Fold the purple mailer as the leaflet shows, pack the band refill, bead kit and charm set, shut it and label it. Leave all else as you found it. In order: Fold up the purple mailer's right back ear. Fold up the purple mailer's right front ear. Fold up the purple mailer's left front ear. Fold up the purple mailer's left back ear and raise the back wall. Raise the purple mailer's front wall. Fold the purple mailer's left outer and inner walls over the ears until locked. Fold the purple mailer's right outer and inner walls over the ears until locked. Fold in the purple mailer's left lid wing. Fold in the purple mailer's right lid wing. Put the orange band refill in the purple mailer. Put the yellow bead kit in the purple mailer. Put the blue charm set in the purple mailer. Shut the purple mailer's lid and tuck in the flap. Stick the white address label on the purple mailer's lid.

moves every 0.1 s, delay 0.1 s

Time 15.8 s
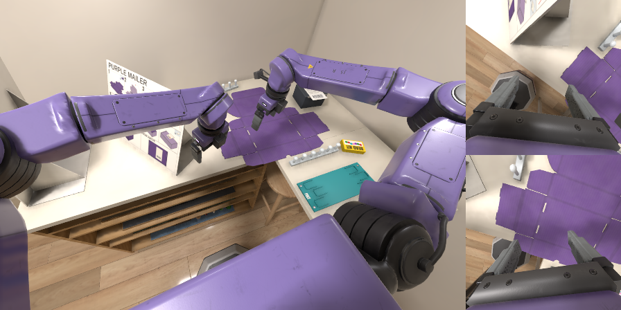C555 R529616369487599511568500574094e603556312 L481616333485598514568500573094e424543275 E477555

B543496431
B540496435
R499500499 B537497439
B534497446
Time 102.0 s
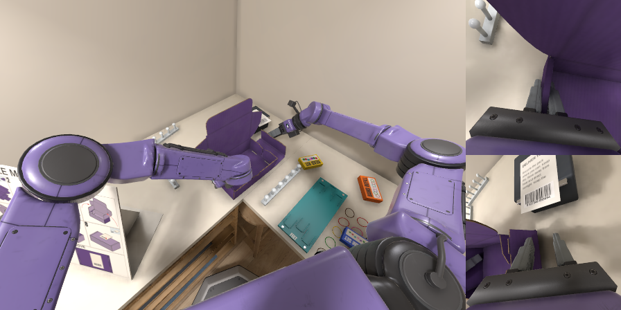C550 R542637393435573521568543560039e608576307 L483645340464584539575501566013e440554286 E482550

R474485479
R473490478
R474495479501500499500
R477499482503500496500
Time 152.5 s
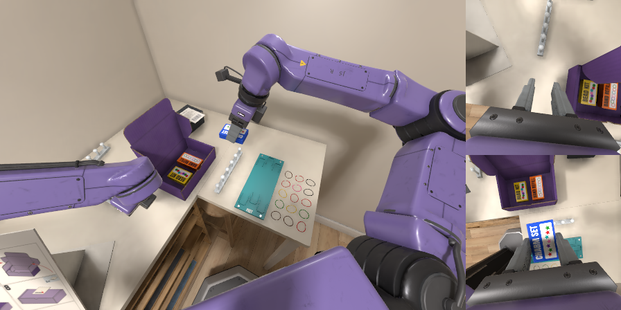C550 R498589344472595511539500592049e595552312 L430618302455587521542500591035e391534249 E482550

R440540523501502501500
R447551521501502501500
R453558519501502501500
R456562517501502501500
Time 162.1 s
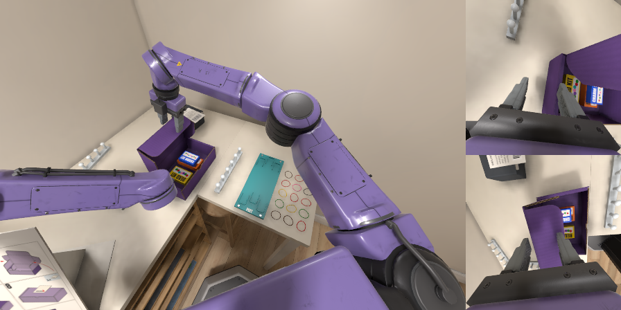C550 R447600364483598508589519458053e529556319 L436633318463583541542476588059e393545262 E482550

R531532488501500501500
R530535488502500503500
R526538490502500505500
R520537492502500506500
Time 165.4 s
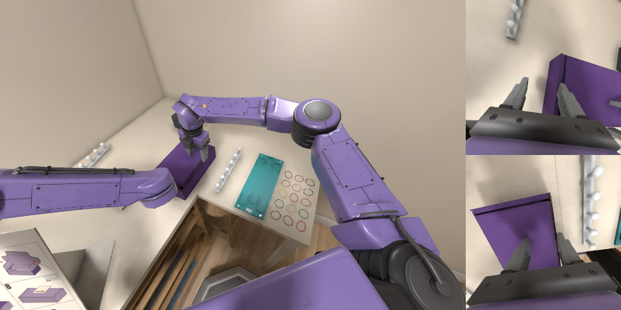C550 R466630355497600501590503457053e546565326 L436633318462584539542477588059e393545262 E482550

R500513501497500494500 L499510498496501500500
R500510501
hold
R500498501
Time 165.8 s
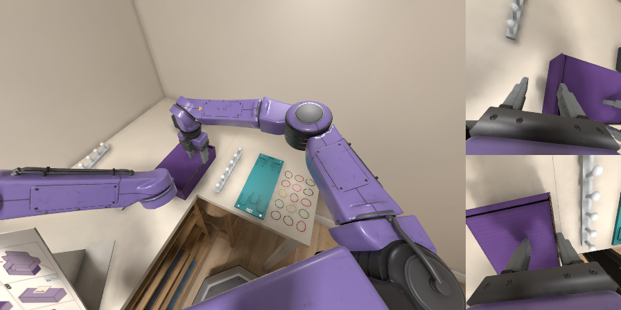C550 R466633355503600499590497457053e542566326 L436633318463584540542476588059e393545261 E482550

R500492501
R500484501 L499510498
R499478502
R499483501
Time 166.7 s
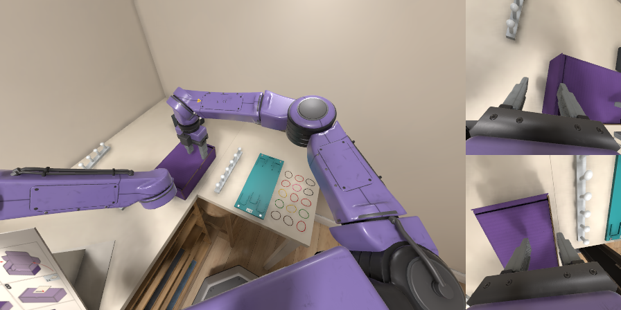C550 R466626355503600499590497457053e542562325 L436633318463584540542476588059e392545261 E482550

hold
R499502503
hold
hold
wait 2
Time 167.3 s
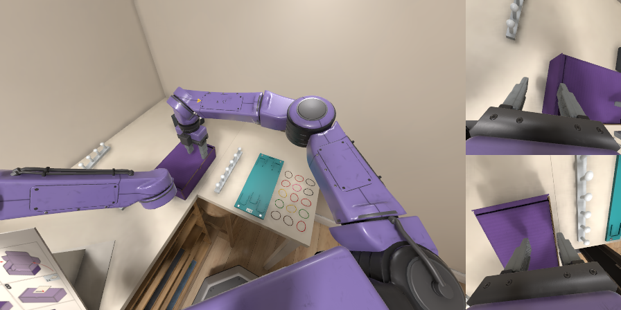C550 R466626355503600499590497457053e541562325 L436633318463584540542476588059e393545261 E482550

R501497507503494497497 L499501498
R503492514507486493500 L498490500494500501500
R504485522513477488497 L494477506491501500500
R505479527516470485500 L490466513489501500500
R506477530519466483497 L487464520486501498500
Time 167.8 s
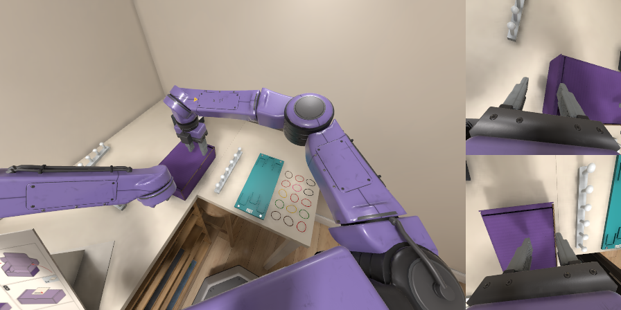C550 R467623359510599508596492472047e537557322 L435629318463586535542482589059e392542258 E482550

R506478533519464483500 L485468524483500498500
R506482534520464483497 L485475525484500498500
R505485534519464483500 L488481521487501498500
R504489534520464483497 L492489513492501499500
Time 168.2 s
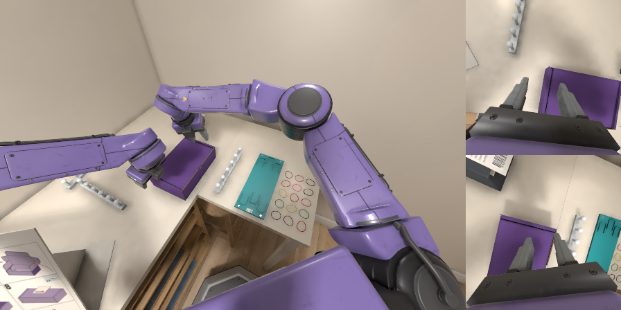C550 R468617369519593532597478505041e535552320 L431619325465591521542495591059e394541259 E482550

R503492532520464482500 L496494505
R502494532520464483497
R501495532520464483500
R500496532519464483497
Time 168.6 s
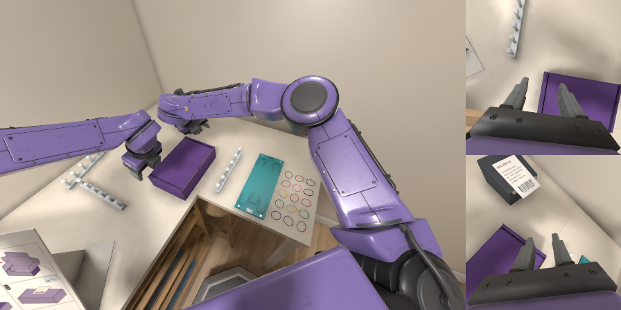C550 R470614380517578560582455535035e536549319 L429616329466593515543501590059e395540260 E482550

R500497530519464483500
R499497530520465483500
R499497529520464483500
R498500528520464483500
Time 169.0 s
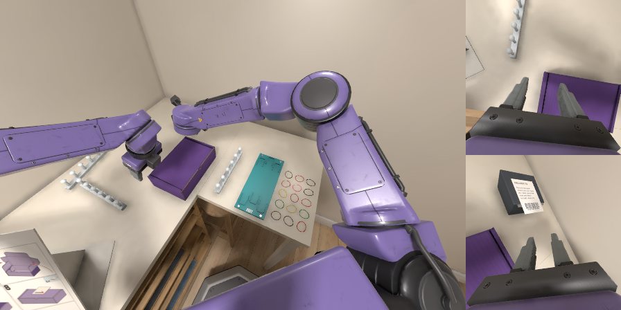C550 R469612390501560580553432551032e541547320 L429616328466593515543501590059e395540260 E482550

R498503528519464483500
R498507527519464483497
R498511526519464483500
R498515525519464483500
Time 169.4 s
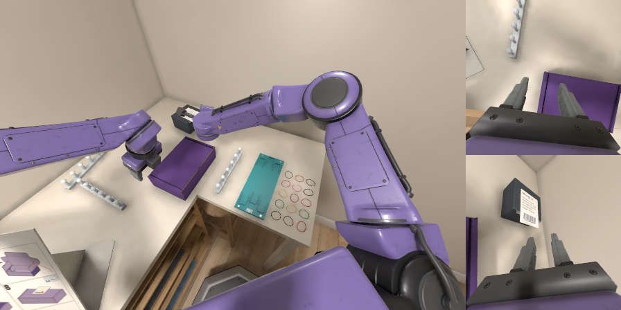C550 R468613400476543587516413547029e548548322 L429616328466593515543501590059e395540260 E482550

R497517524519465483500
R499517521517469485500
R499514516513475488500
R501509510508485493500
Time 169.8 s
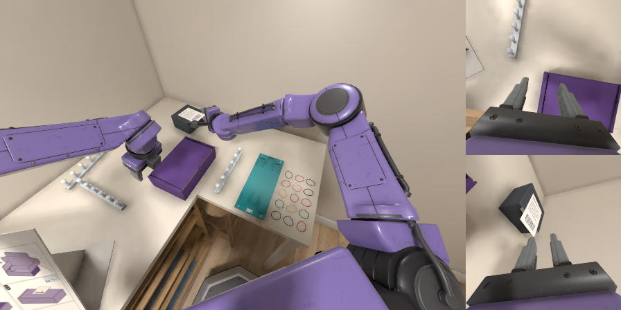C550 R467618408450532580482405527029e555557325 L429616328466593515543501590059e395540260 E482550

hold
R501501502502498500500
hold
hold
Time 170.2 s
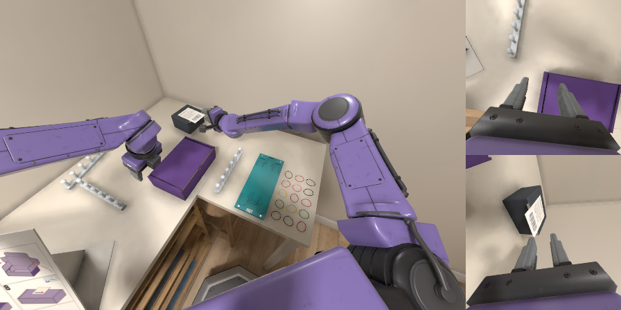C550 R468620410441530575473405517029e559562326 L429616328466593515543501590059e395540260 E482550

R500499500
R499505500
R497515500
R492526502
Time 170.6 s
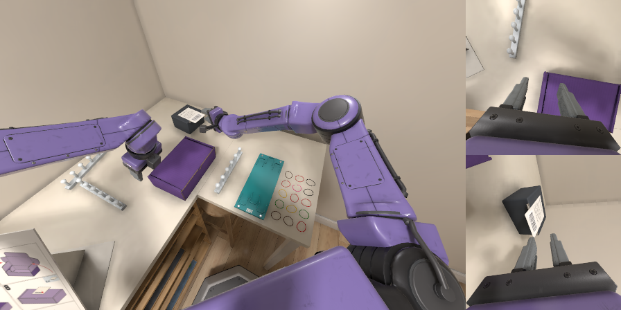C550 R467621410441529575474405517029e559563326 L429616328466593515543501590059e395540260 E482550

R487533506
R482529509
R479518512
R480507512
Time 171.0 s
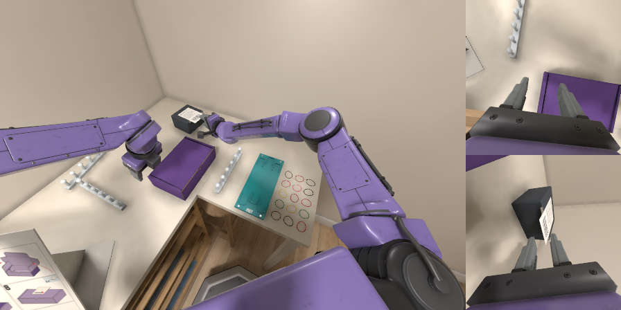C550 R463631412441529575474405517029e554571327 L429616328466593515543501590059e395540259 E482550

R482500510
R488500507
hold
hold
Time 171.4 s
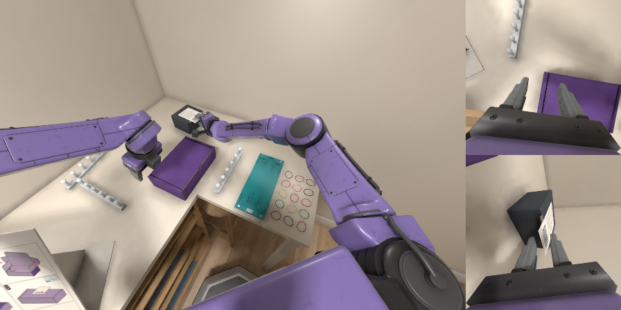C550 R457631416441529575474405516029e547576327 L429616328466593515543501590059e395540260 E482550

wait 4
R500499499
hold
hold
hold
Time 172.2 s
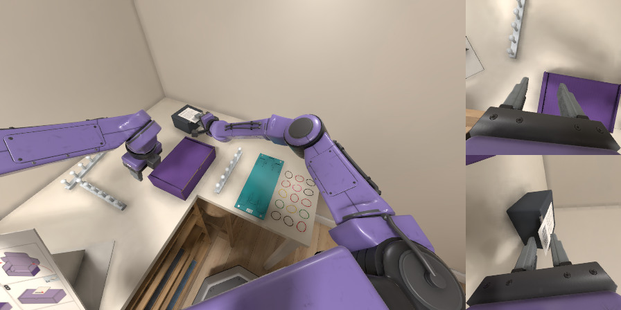C550 R457631416441529575474405517029e546576326 L429616328466593515543501590059e395540260 E482550

R500496500500500500471
R500494500
R500493500
hold
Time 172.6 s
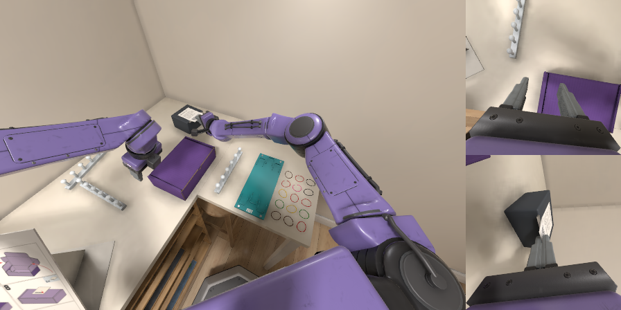C550 R457629416441529575475405516000e546575327 L429616329466593515543501590059e395540260 E482550

R501502499499500499500
hold
hold
hold
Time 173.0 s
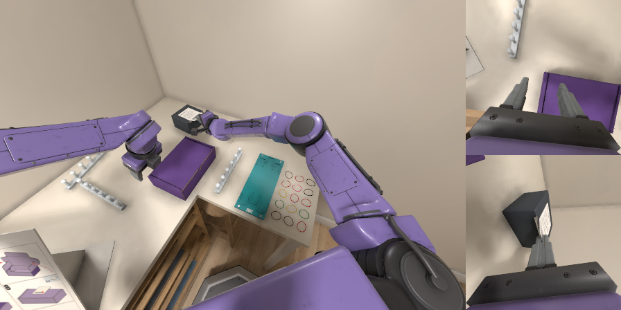C550 R457629416441529575474405517000e546574327 L429616328466593515543501590059e395540260 E482550

hold
R500497500 L500500500500500500460
R499490500 L500500500500500500460
R499481500 L500500500500500500460
R500472499 L501500500500500500481
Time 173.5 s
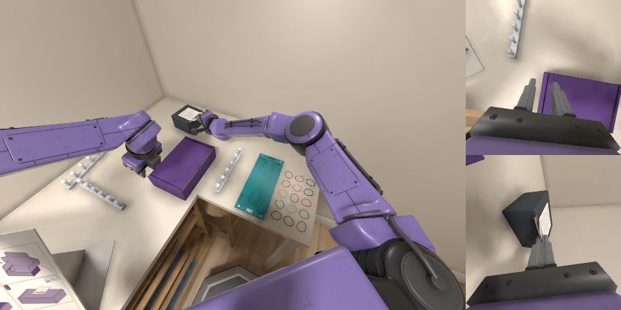C550 R457628416441529575474405517000e546573326 L429616328466593515543501590019e395540260 E482550

R504466494
R508463485
R509471466500498500500
R508482445500497500500
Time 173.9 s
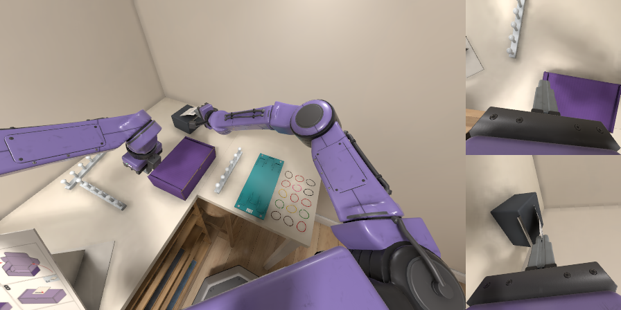C550 R458618414441530575474405517000e548564326 L429616328466593515543501590000e395540260 E482550

R506492428500495500500
R504497420500495500500
R503499418500494500500
R503500418500494500500
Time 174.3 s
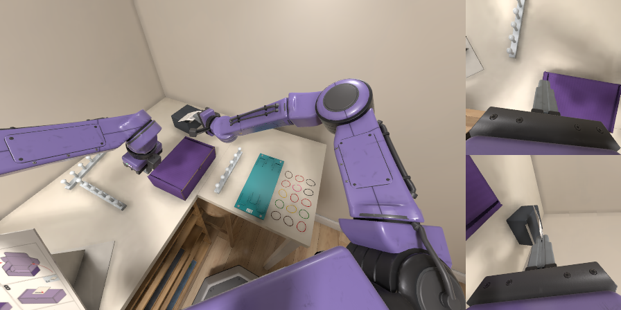C550 R461614394438530573473405516000e558552323 L429616329466593515543501590000e395540260 E482550

R503500418500494500500
R503500419500495500500
R503500429500496500500
R502500443500496500500
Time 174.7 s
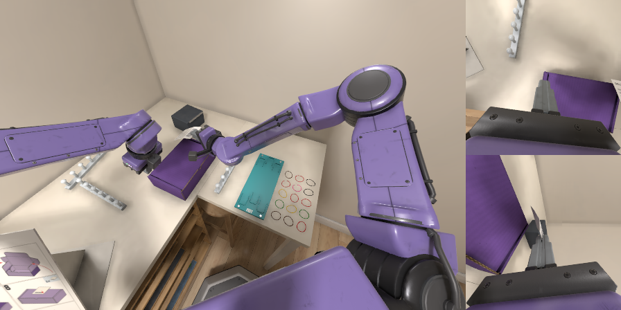C550 R462613367434530569472405514000e563544320 L429616328466593515543501590000e395540260 E482550

R501500464
hold
L500500500
R499500499
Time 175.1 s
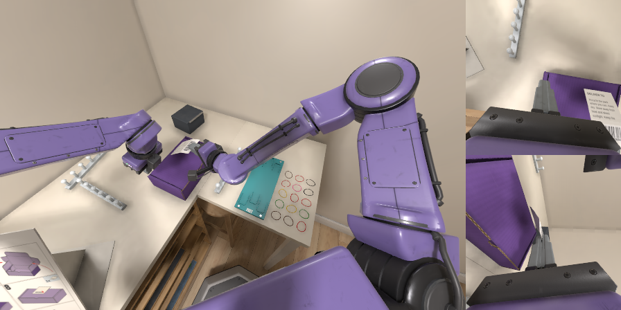C550 R463613352431530566472405513000e563541319 L429616329466593515543501590000e395540260 E482550

hold
hold
hold
R498509499 L503500510
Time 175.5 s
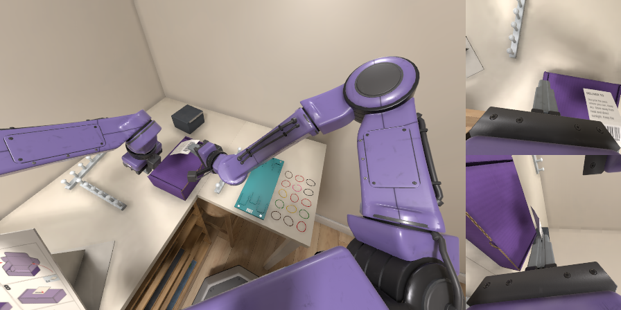C550 R463613352431530566472405513000e563541319 L429616328466593515543501590000e395540260 E482550

R496518498 L507501522
R496526497 L512503538
R499528498 L516504550
R503527498 L519505557
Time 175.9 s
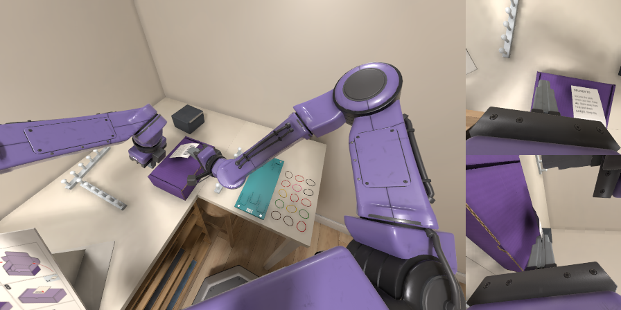C550 R462620351431530566472405513000e560545321 L432617338466593514542502591000e402542267 E482550

R505524497 L520505558501500500500
R505519497 L520509555
R503515498 L517514550
R501509499 L512524536
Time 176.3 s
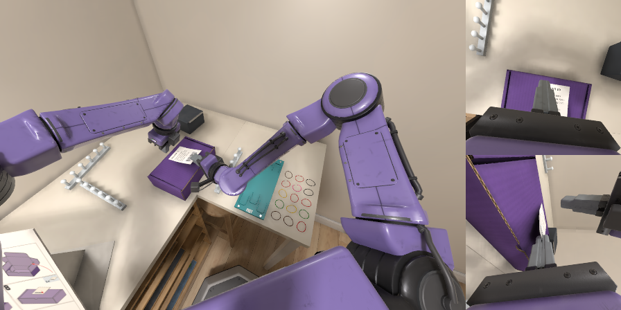C550 R463627351431530566472405513000e558549322 L437619355466593514542502591000e412547276 E482550

L506532521
L502532508
L500526502
L500517500
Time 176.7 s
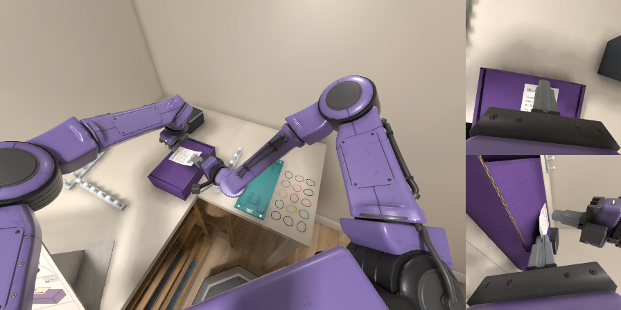C550 R463628350431530566472405513000e558551323 L440629362466593515542501591000e420556282 E482550

L500512499501500500500
hold
L500506500
hold
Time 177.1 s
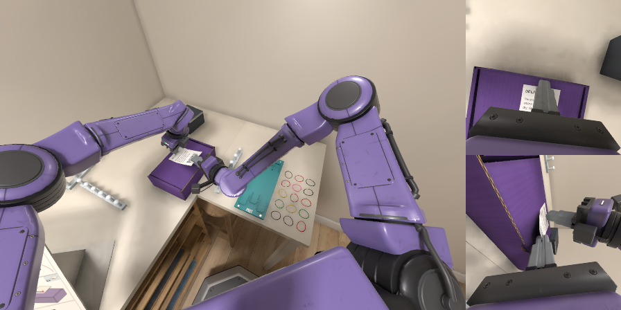C550 R463628351431529567472405513000e557551324 L440631363466593516542500591000e419558283 E482550

hold
R500501500500500500513
hold
hold
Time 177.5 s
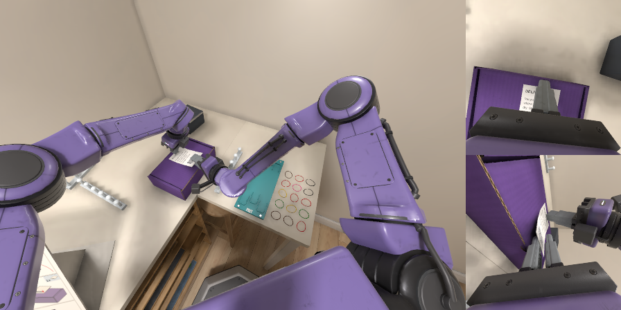C550 R463628351431529567472405513013e557551324 L440631363466593516542500591000e419558283 E482550

R500500501
hold
hold
hold
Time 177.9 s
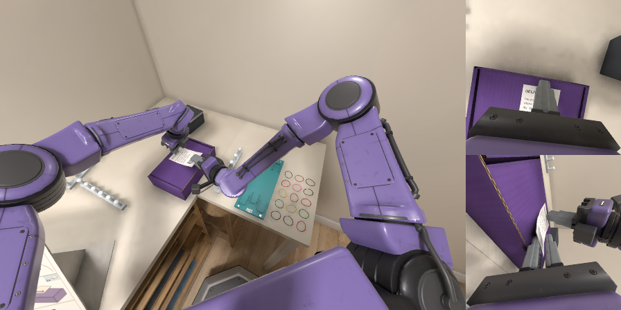C550 R463628351431529567472405513013e557551324 L440631363466593516542500591000e419558283 E482550

hold
R499501503
hold
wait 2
R500501501
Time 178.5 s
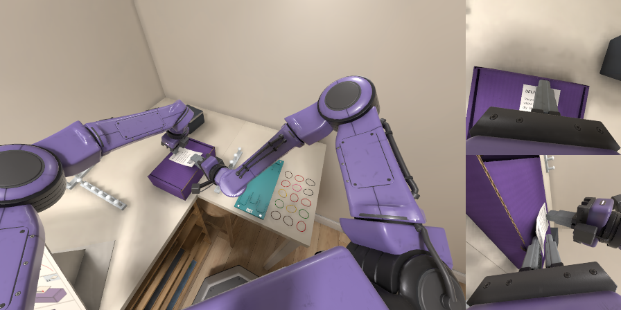C550 R463628351431529567472405513013e557551324 L440631363466593516542500591000e419558283 E482550

hold
hold
R505500499
R510498496
R518497492499500499500
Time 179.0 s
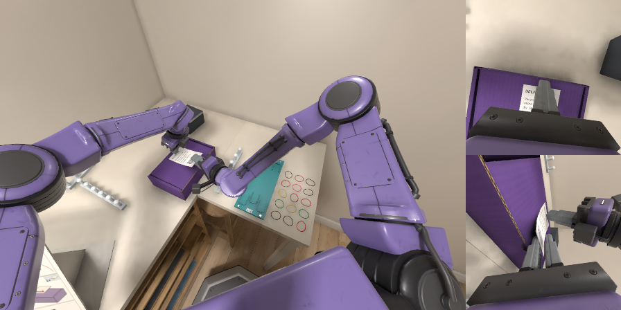C550 R464628350431529567472405513013e558551323 L440631363466593516542500591000e420558283 E482550

R523497491498500497500
R523500493495500491500
R519503496493500486500
R514506499491500482500
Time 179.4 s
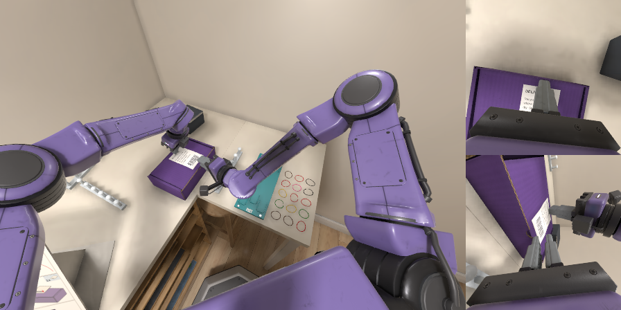C550 R471627348433535566467407516013e563548322 L440631363466593516542500591000e419558283 E482550

R512508500490500480500
R511509500490500480500
R511510501491500480500
R507517501492500484500
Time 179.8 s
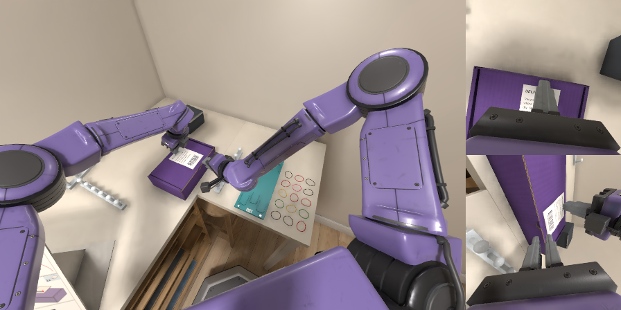C550 R475630347443555561447419524013e562538317 L440631363466593516542500591000e419558283 E482550

R503524502494500488500
R499523503
R496516504 L500506500
L504506498498500498500
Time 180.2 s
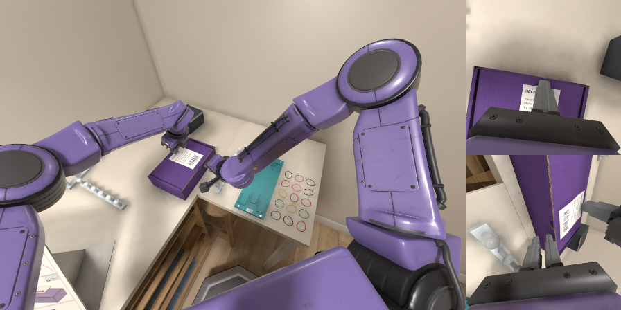C550 R476636348451566557437428529013e556534315 L440631363466593516542500591000e420558283 E482550

L510507495498500496500
R499501501 L518507491496500493500
L524508488496500492500
L528508487495500490500
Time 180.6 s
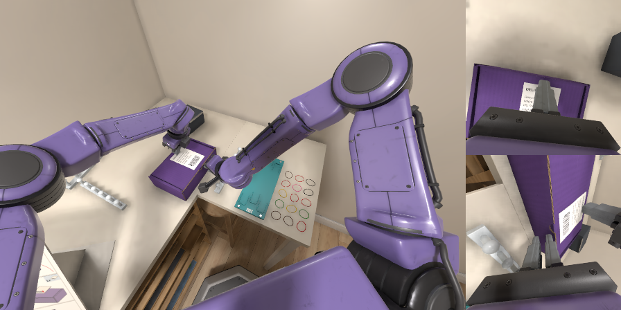C550 R476637348451566557437428529013e554535315 L443631361469594514542500591000e419558283 E482550

L531508486494500489500
L531508486494500489500
L530508486494501489500
L530508486494501489500
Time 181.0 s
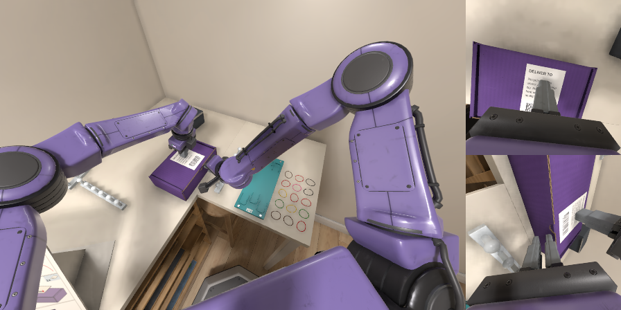C550 R476637348451566557437428529013e554535315 L451632357480597509542500591000e419559283 E482550

L530507486494501489500
L527507487495500491500
R499500502 L522504490496500492500
R502496500 L513494494
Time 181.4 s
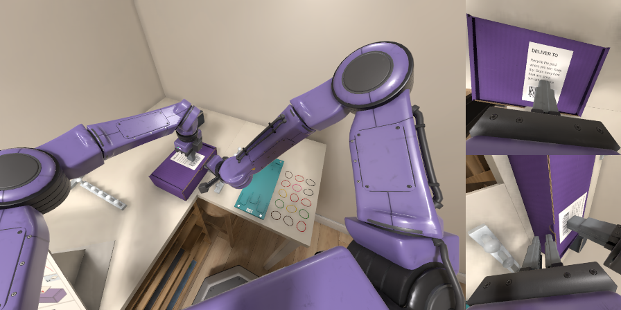C550 R476637348451566557437428529013e554535315 L460633353490599505542500591000e419560283 E482550

R506493498 L505483498
R507493497 L499480501
hold
hold
